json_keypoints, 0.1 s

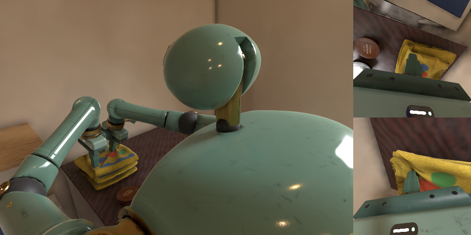R 711 -61 70, 37 10 -92, -90 -22 -38, 0. L 586 63 106, 17 1 -99, 98 7 17, 0. Base. Camera -72 265 487, 69 -64 -35, -70 -72 -6
{"right": {"points": [665.9, -72.5, 181.0, 719.6, -58.7, 74.1, 701.7, -63.2, 66.4]}, "left": {"points": [565.4, 61.4, 224.6, 595.5, 63.5, 108.0, 575.9, 62.0, 104.6]}, "base": [0.0, 0.0, 0.000]}

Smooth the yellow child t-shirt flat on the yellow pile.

{"right": {"points": [666.1, -81.8, 181.4, 719.7, -68.0, 74.5, 701.7, -72.5, 66.8]}, "left": {"points": [565.2, 60.9, 224.8, 595.3, 63.1, 108.2, 575.7, 61.6, 104.8]}, "base": [0.1, 0.0, 0.000]}
